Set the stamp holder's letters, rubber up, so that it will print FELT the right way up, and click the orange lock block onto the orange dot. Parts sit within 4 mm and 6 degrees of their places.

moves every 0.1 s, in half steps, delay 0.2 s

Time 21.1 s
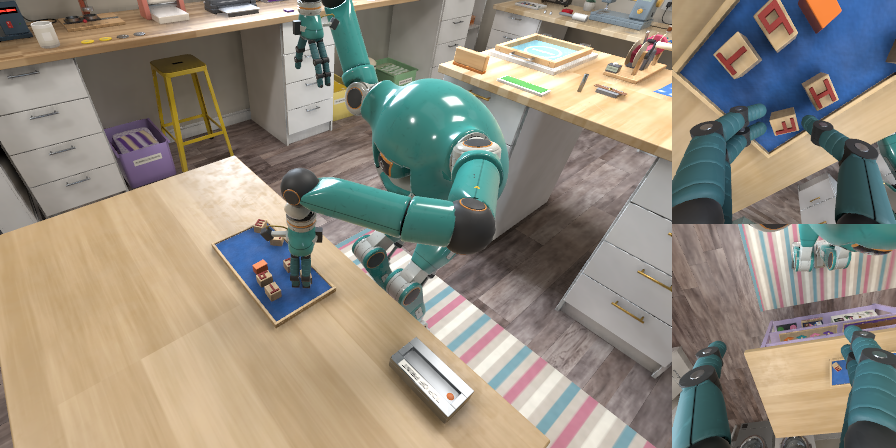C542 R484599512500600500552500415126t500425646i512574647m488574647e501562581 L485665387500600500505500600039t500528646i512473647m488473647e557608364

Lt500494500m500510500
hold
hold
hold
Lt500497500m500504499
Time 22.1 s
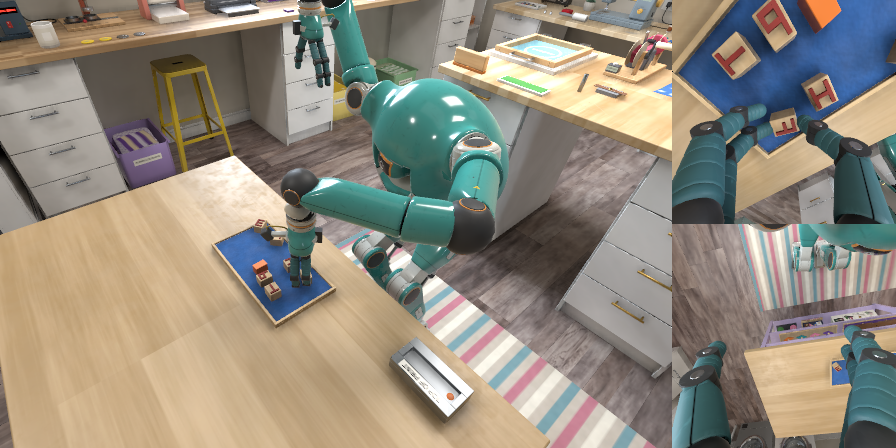C542 R484599512500600500552500415126t500425646i512574647m488574647e501562581 L485665387500600500505500600030t500523646i512473647m488481647e557608364

hold
hold
L500492500
L502482498
L507466493500494502500
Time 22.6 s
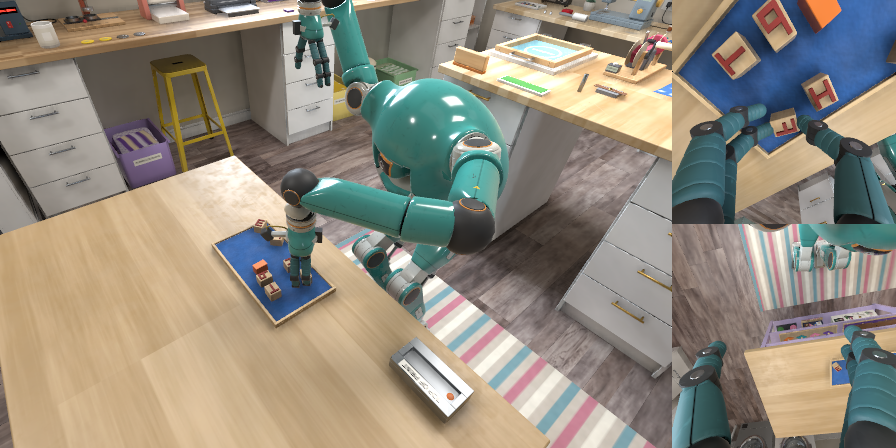C542 R484599512500600500552500415126t500425646i512574647m488574647e501562581 L485665387500600500505500600029t500523646i512473647m488482646e557608364

L516454484500484502500
L535460465500464500500
L559476443502444498500e566480484
L576488423502424498500
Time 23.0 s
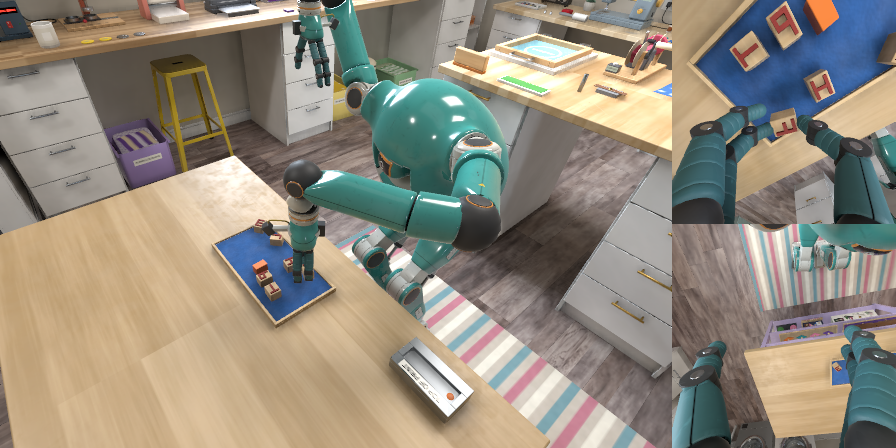C542 R484599512500600500552500415126t500425646i512574647m488574647e501562581 L487659386499600500499500600029t500523646i512473647m488482646e559605363

L588496411500410500500
L594502408500406498500
L594502406501406496500
L593500404505404491500
